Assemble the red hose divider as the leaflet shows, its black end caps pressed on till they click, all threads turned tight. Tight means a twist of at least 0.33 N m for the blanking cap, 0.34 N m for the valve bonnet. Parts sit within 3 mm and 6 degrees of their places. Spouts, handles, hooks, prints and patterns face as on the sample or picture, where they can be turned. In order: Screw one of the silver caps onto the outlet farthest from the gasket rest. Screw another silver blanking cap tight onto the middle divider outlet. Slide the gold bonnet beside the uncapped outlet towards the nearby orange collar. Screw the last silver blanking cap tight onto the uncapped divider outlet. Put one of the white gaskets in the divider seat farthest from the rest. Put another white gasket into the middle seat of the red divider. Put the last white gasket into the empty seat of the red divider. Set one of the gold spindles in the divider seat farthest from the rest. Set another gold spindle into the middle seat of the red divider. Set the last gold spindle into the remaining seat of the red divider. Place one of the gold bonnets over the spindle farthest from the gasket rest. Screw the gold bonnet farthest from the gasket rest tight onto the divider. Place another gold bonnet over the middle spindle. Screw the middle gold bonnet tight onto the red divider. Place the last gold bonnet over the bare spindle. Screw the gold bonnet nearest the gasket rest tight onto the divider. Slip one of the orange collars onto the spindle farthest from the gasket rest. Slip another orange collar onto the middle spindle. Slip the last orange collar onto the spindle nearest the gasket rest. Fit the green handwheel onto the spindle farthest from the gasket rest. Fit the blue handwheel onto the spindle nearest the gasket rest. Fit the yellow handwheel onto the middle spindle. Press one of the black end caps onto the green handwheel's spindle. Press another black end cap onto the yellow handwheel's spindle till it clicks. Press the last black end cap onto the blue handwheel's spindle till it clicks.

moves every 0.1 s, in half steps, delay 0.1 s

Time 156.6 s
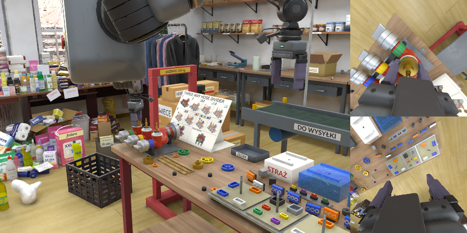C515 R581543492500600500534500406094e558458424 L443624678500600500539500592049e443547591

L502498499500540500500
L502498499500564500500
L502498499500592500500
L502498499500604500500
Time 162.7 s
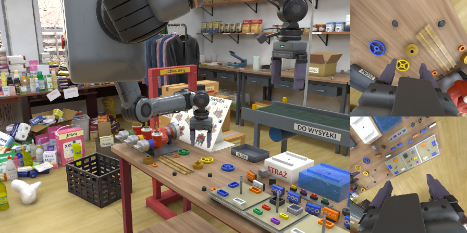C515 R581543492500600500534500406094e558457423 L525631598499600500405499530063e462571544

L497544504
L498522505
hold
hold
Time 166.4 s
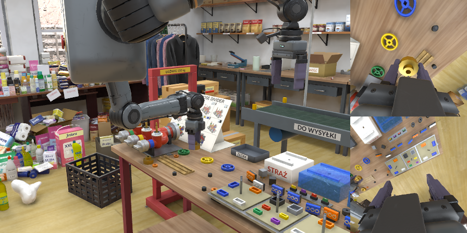C515 R581543492500600500534500406094e558457423 L518629598500600501463501407049e452574537

L477476525499398498500
L475478526500398500500
L476478528500398500500
L473482527500398500500
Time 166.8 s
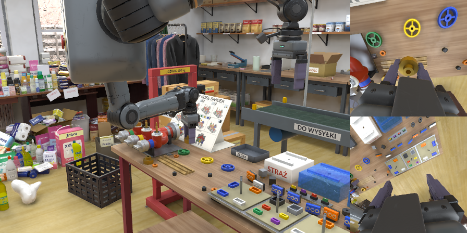C515 R581543492500600500534500406094e558457423 L512623604500600501541500409049e450574538

L473484527500398500500
L472482529500398500500
L471482528500398500500
L473482527500398500500e485494537
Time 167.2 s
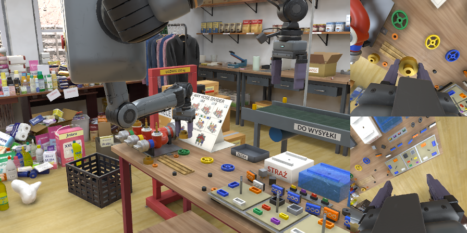C515 R581543492500600500534500406094e558457423 L506620610500600501594500465049e447574542

L473484527500398500500
L474482528500398500500
L474482528500400500500
L474482528500398500500
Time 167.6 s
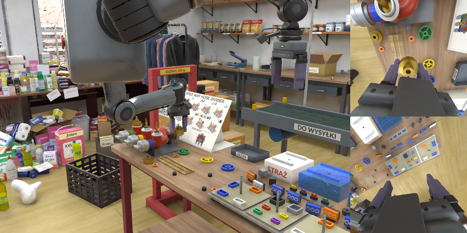C515 R581543492500600500534500406094e558458423 L500616616500600501590499543049e444573550

L471482528500398500500
L471482528500398500500
L473484527499398498500
L474482528499398498500
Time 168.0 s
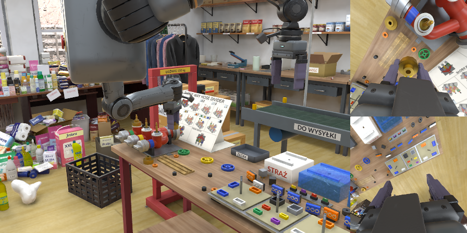C515 R581543492500600500534500406094e558457423 L494612622500600501532499595049e441570558

L474482528500398500500e487486529
L474482528500398500500e489492514
L472484525500398500500e494498505
L471482528500398500500e494498505
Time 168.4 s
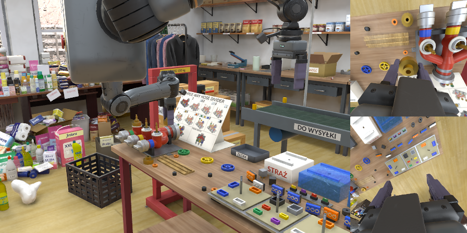C515 R582543492500600500534500406094e558457423 L488608628500600501455500589049e438567564

L468480531500400500500e490492516
L461476539500410500500e486486527
L445464556500444500500e491488522
L429454573500480500500e497488521
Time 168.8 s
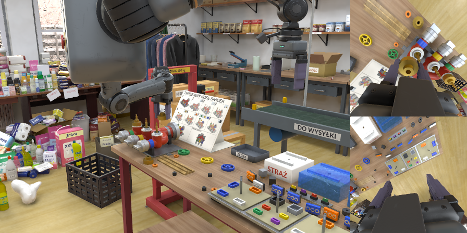C515 R581543492500600500534500406094e558457423 L480603637500600500408500540049e436566568

L419456580e499482530
L419468580
L437508562
L459544543
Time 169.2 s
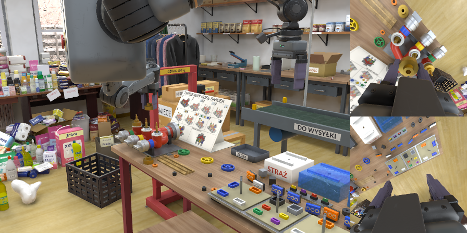C515 R581543492500600500534500406094e558457423 L462596654500600500407500536049e436562574

L482552518
L495536504
L500518500
L500506500
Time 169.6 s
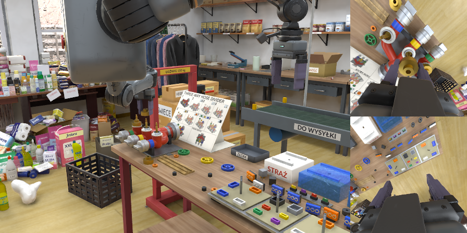C515 R581543492500600500534500406094e558457423 L458605658500600500407500536049e441561575

hold
hold
L503510501
L501522502
L501534502498498501500
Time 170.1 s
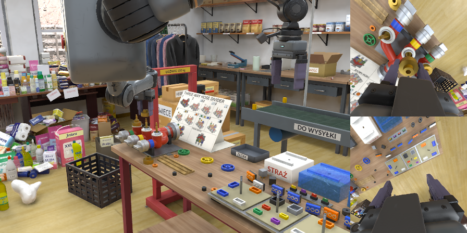C515 R581543492500600500534500406094e558457423 L458606658500600500407500536049e442561574

L501540502
L500542500
L500542500
L500538500
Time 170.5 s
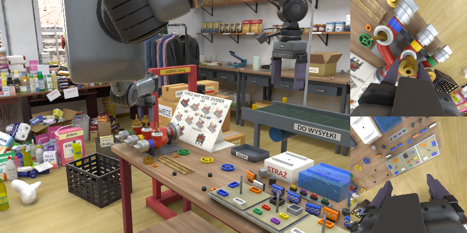C515 R581543492500600500534500406094e558457423 L459615658500600500406500535049e446562574

L500532500
L500524500
L500516500
L502508499
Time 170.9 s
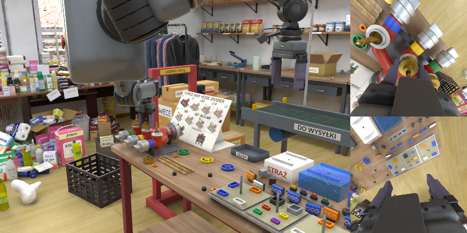C515 R581543492500600500534500406094e558457423 L458622658499600500406499535049e450562573

hold
hold
L502504499500534500500
L502504499500570500500
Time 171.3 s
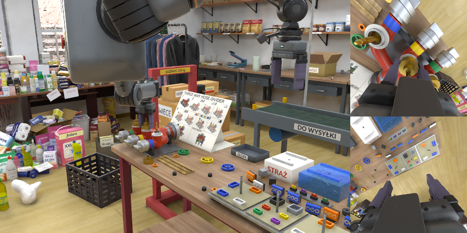C515 R581543492500600500534500406094e558457423 L458623658500600500406500535049e450562573

L500504500500590500500
L500504500500602500500
L500504500498608501500
L502504499498610501500
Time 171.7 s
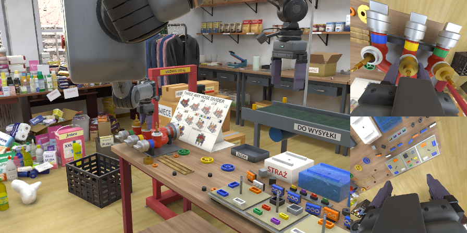C515 R581543492500600500534500406094e558457423 L458623658500600500446499584049e448564570

L502504499498610501500
L502504499498608501500
L500504500498608501500
L500504500498610501500
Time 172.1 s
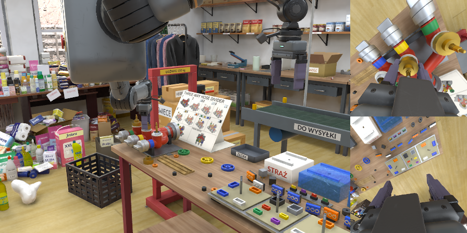C515 R581543492500600500534500406094e558457424 L458623658500600500525500597049e446565568

L500504500498610501500
L502504499498610501500
L502504499499608503500
L502504499501608502500e487490520
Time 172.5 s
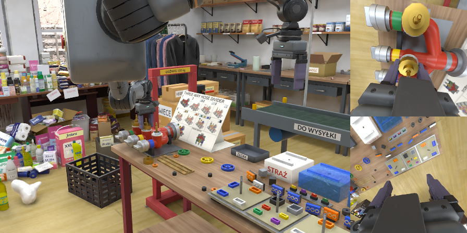C515 R581543492500600500534500406094e558457423 L458623658500600500589500546049e445565569

L502504499501610502500
L500504500501610502500
L500502500501610502500
L502502499501608502500
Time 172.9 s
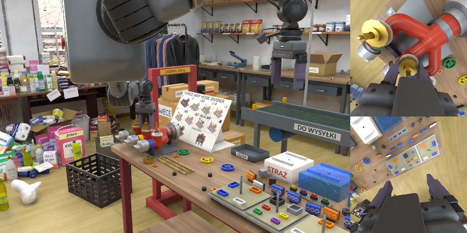C515 R581543492500600500534500406094e558458423 L458623658500600500594500466049e442562573

L502502499501608502500
L503502501501608502500
L503502501501608502500
L502502499500610500500
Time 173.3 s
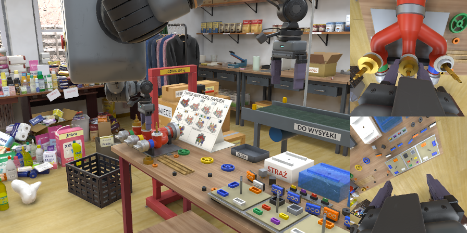C515 R581543492500600500534500406094e558457423 L458623658500600500538500408049e438558580

L502502499500608500500
L502502499502608499500
L502502499500608500500
L502502499500608500500
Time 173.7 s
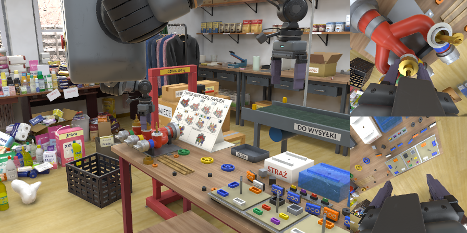C515 R581543492500600500534500406094e558457423 L458623658500600500457500410049e432551587

L502502499500608500500e483480515
L502500499500606500500
L502500499500606500500
L502500499500604500500
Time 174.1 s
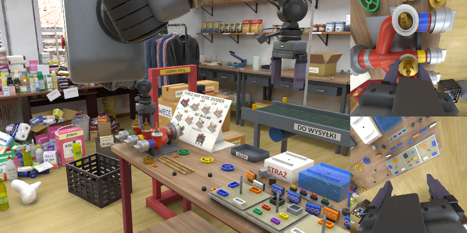C515 R581543492500600500534500406094e558457423 L458623658499600500404499471049e428546591

L502500499500586500500
L502502499499562498511e496492506
L502502499499538498500
L502502499500520500500
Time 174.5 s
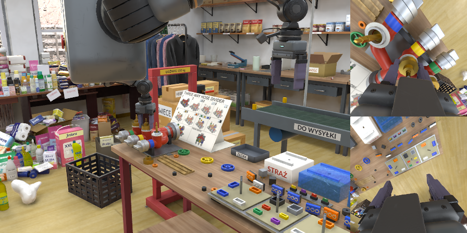C515 R581543492500600500534500406094e558457423 L458624658499600500406499535049e425542593

L502502499500508500500
hold
hold
hold
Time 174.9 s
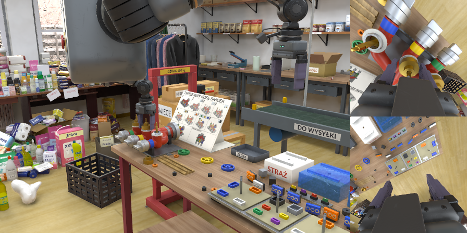C515 R582543492500600500534500406094e558457423 L459624658499600500410499544060e425542594

hold
hold
L500498500499472498500
L500498500499442498500
L500500500500418500500
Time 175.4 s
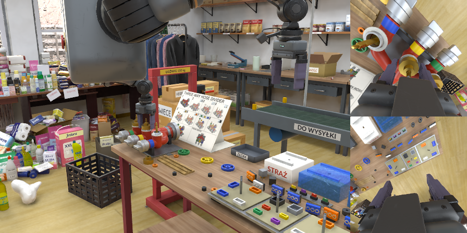C515 R581543492500600500534500406094e558457423 L459624658500600500407500536060e425542593

L500502500500402500500e514524484
L500502500500394500500
L501502497500392500500
L500500500500394500500
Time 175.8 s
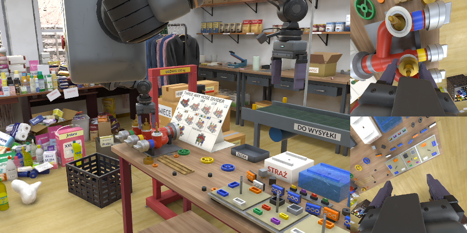C515 R581543492500600500534500406094e558458423 L458624658500600500406500465060e428546590

L500500500498392501500e523524480
L500500500498392501500
L502502499500394500500
L500500500501394502500e527532469
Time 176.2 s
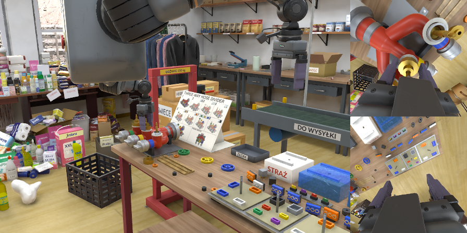C515 R582543492500600500534500406094e558457423 L459624658501600500462500407060e432551586

L500500500501392502500
L500502500500392500500
L500500500500394500500
L500500500500394500500
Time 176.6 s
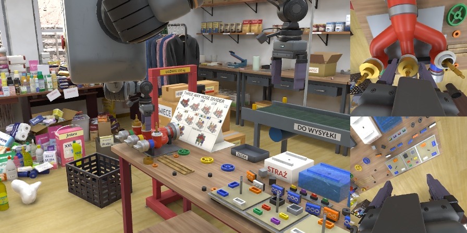C515 R582543492500600500534500406094e558458424 L459624658500600500544500410060e438558579

L500500500500392500500
L498500501500394500500
L501500502501394502500
L502500499501394502500
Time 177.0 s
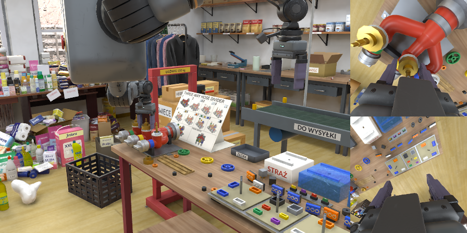C515 R581543492500600500534500406094e558458424 L458624658501600500596499472060e442563573

L500500500500394500500
L498500501500394500500
L499500503500394500500
L500500500500394500500
